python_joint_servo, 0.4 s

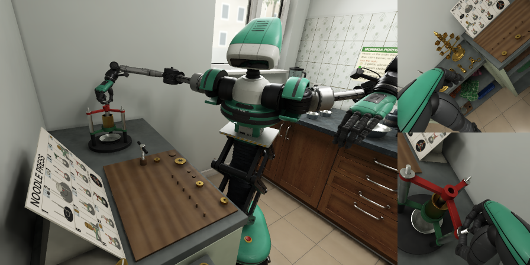R joints 63 96 -50 52 119 -74 -56, 375 -724 210, 1 0 -100, 98 18 1, 3, tips 17 34 106, 18 60 107, 6 43 74, -10 40 67, -21 39 59. L joints 79 123 -48 121 128 -72 -25, 322 412 321, 1 0 -100, -87 50 -1, 96, tips 15 12 123, 21 -106 124, 4 -106 125, -13 -107 122, -28 -104 102. Torso joints 230. Base. Camera 1003 339 539, -77 -51 -39, -57 82 5
right.servo_j([1.107, 1.671, -0.869, 0.901, 2.085, -1.297, -0.974])
right.gripper.move(0.003)
right.move_thumb(0.017, 0.034, 0.106)
right.move_index(0.018, 0.060, 0.107)
right.move_middle(0.006, 0.043, 0.074)
right.move_ring(-0.010, 0.040, 0.067)
right.move_little(-0.021, 0.039, 0.059)
left.servo_j([1.381, 2.142, -0.831, 2.111, 2.237, -1.260, -0.432])
left.gripper.move(0.096)
left.move_thumb(0.015, 0.012, 0.123)
left.move_index(0.021, -0.106, 0.124)
left.move_middle(0.004, -0.106, 0.125)
left.move_ring(-0.013, -0.107, 0.122)
left.move_little(-0.028, -0.104, 0.102)
torso.move(0.230)
base.move(0.000, 0.000, 0.000)

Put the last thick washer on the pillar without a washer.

right.servo_j([1.113, 1.641, -0.845, 0.856, 2.054, -1.318, -0.989])
right.gripper.move(0.005)
right.move_thumb(0.017, 0.033, 0.106)
right.move_index(0.017, 0.061, 0.109)
right.move_middle(0.006, 0.044, 0.074)
right.move_little(-0.021, 0.039, 0.060)
left.servo_j([1.380, 2.141, -0.828, 2.112, 2.236, -1.261, -0.428])
